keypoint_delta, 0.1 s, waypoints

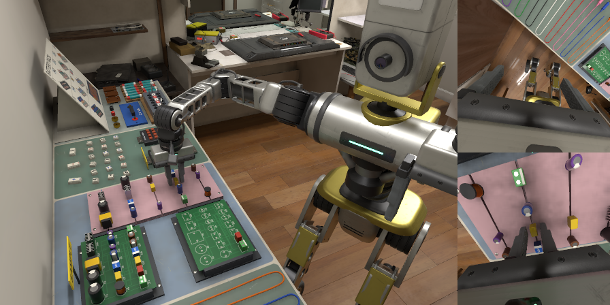R -158 622 754, 0 100 0, -92 0 -40, 25. L 265 313 274, 0 100 0, -75 0 66, 110. Base. Camera 639, 0 57 82, 100 0 0

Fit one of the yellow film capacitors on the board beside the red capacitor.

R500500500477499490523499509 L501501500 B501500500
